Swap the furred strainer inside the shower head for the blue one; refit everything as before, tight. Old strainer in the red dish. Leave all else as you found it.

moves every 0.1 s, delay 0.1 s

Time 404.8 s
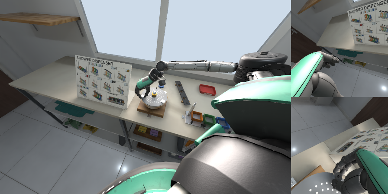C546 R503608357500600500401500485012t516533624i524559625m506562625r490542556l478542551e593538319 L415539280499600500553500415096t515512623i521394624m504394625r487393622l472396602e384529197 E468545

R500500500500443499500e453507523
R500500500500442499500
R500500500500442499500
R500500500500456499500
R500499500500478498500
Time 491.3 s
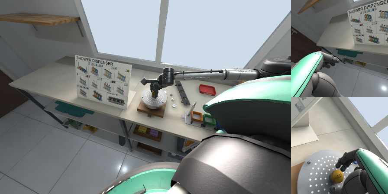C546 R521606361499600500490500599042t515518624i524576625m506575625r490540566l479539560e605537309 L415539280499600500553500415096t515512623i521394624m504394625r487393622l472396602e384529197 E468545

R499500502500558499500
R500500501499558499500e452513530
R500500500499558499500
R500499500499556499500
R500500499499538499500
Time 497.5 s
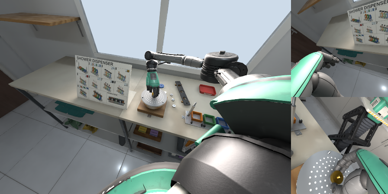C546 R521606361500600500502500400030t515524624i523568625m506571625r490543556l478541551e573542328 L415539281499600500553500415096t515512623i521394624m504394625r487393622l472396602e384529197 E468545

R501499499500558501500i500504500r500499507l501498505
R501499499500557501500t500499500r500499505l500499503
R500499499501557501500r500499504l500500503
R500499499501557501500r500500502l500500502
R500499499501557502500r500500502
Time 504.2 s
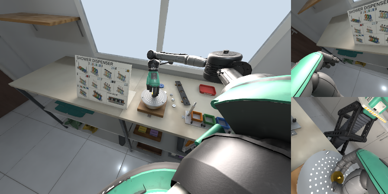C546 R522606361499600500512500401021t515528624i523563625m506566625r490543556l478542551e572541329 L415539280499600500553500415096t515512623i521394624m504394625r487393622l472396602e384529197 E468545

R499499500500483499500
hold
hold
hold
hold
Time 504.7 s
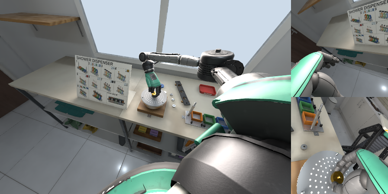C546 R521606361500600500545500410021t515528624i523563625m506566625r490543556l478542551e568541330 L415539280499600500553500415096t515512623i521394624m504394625r487393622l472396602e384529197 E468545

R500499500500502500500t499514496i499493498m500492498
R500499500500504500500t500505499i500497499m500497499
R500500500500511500500t500499500i500501500m500501500
R500500500500519500500t500499500i500501500
R500500500500535500500t500498500i500502500m500501500e513499497
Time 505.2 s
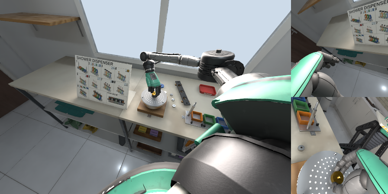C546 R522606361500600500535500406025t514527624i524564625m506568625r490543556l478542551e568541330 L415539280499600500553500415096t515512623i521394624m504394625r487393622l472396602e384529197 E468545

R500500499500548500500t501498500i500502500m500502500
R501500500500556501500t501495500i499506500m500504500r500499501l500500501
R501500499500557501500t501493500i499510499m500508499r500498504l501498503
R501500499500557501500i500508500m500505500l501497504e545495480
R500500499501557501500r500499506l500499504
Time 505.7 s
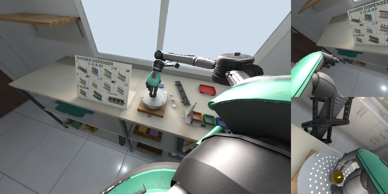C546 R522606361501600499452500412039t515521624i523574625m506574625r490541558l478541553e581542325 L415539280499600500553500415096t515512623i521394624m504394625r487393622l472396602e384529197 E468545

R500499499501557501500r500499505l500500503
R500499499501557501500r500499504l500500503
R501499499500557501500i500499500r500500502
R500499499501556501500m501500500r500500502l500500502
R500500498501551501500
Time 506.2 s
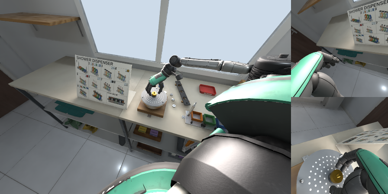C546 R522606361501600499400501492042t515518624i524575625m506575625r490540564l478540558e602537312 L415539280499600500553500415096t515512623i521394624m504394625r487393622l472396602e384529197 E468545

R498500498501545501500l501500501
R498499498501540501500
R498499499500538501500
R499499499500539501500
R499500500500541500500
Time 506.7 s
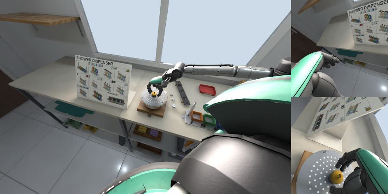C546 R521606361500600499422500563042t515518624i524575625m507575625r490540566l479540559e610534303 L415539280499600500553500415096t515512623i521394624m504394625r487393622l472396602e384529197 E468545

R499500500500544500500
R498500501500549500500
R499499502501554500500e476509526
R499499502501557500500
R500499502501558499500
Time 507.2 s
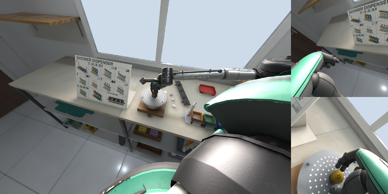C546 R521606361499600500494500600042t515518624i524575625m507575625r490540566l479540559e605537309 L415539280499600500553500415096t515512623i521394624m504394625r487393622l472396602e384529197 E468545

R500501501499558499500
R500500501499558499500
R500500501499558499500
R500500500499553499500e459511518
R500500499499533499500
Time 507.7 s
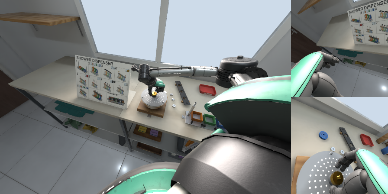C546 R521606362499600501580500559042t515518624i524575625m507575625r490540566l479540559e584544323 L415539280499600500553500415096t515512623i521394624m504394625r487393622l472396602e384529197 E468545

R500500499500513499500
R501500499
hold
Ri500499500m500499500
Rt500504500i500495500m500495500
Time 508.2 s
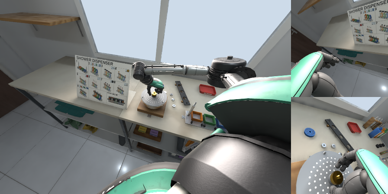C546 R521606361500600501591500542042t515518624i524575625m507575625r490540566l479540559e578545326 L415539280499600500553500415096t515512623i521394624m504394625r487393622l472396602e384529197 E468545

Ri500495500m500495500
Rt500504500i500495500m500495500
Rt500503500i500495500m500495500
Rt500503500i500495500m500495500
Rt500503500i500495500m500494500
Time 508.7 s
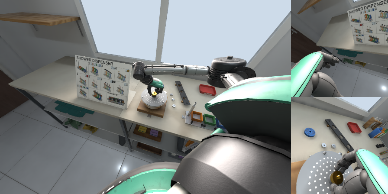C546 R521606361500600501591500542030t515523624i524567625m507568626r490540566l479540559e578545326 L415539280499600500553500415096t515512623i521394624m504394625r487393622l472396602e384529197 E468545

Rt500504500i500495500m500499500
Ri500494500
Rt499500500i500499500m500497499
Rt500507498i499496498m499493497r500500499l500500499
Rt501513496i498493497m499490496r500500497l500500497
Rt501515496i499492497
R499499499500495500500t501516496i499491498m500490497r500500497l501500498
